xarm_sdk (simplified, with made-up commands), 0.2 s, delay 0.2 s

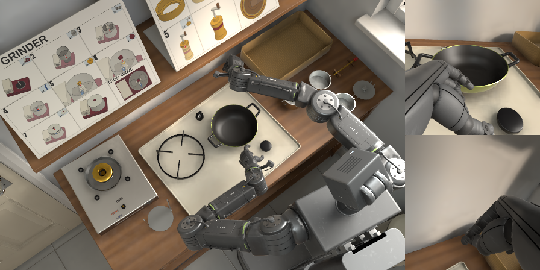R 731 39 272, 36 18 -92, 74 -65 17, 0, tips 8 45 99, 16 34 102, 5 37 56, -8 34 50, -17 34 45. L 421 53 86, 28 -66 -70, -93 -37 -2, 39, tips 13 -4 105, 13 -74 106, 5 -37 62, -8 -34 56, -18 -33 50. Base. Camera 3 487 1629, 35 -16 -92, -44 -90 -1
right.set_servo_cartesian([730.6, 38.7, 272.0, 169.6, -21.5, 52.8])
right.set_gripper_position(0)
right.move_thumb(8.3, 44.5, 99.5)
right.move_index(16.0, 33.7, 102.2)
right.move_middle(5.2, 37.3, 56.2)
right.move_ring(-8.2, 34.3, 50.0)
right.move_little(-17.5, 33.8, 45.2)
left.set_servo_cartesian([420.7, 52.6, 85.8, -178.5, -45.5, -69.1])
left.set_gripper_position(407)
left.move_thumb(12.6, -4.3, 104.9)
left.move_index(12.9, -74.4, 105.6)
left.move_middle(5.2, -36.6, 62.3)
left.move_ring(-8.1, -33.9, 55.7)
left.move_little(-18.0, -32.7, 50.0)
base.move(0.0, 0.0, 0.0)

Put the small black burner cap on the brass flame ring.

right.set_servo_cartesian([730.9, 39.0, 271.8, 169.6, -21.5, 52.8])
right.move_thumb(15.4, 49.3, 97.7)
right.move_index(15.9, 35.3, 102.5)
right.move_middle(5.0, 37.1, 56.6)
right.move_ring(-8.3, 34.2, 49.9)
right.move_little(-17.6, 33.8, 45.7)
left.set_servo_cartesian([423.1, 21.3, 59.9, -178.0, -48.1, -70.8])
left.set_gripper_position(402)
left.move_thumb(12.6, -4.4, 104.9)
left.move_index(12.9, -74.6, 105.5)
left.move_middle(4.9, -36.4, 62.1)
left.move_ring(-8.6, -34.0, 55.5)
left.move_little(-17.8, -32.6, 50.2)
base.move(-0.1, 0.1, 0.0)
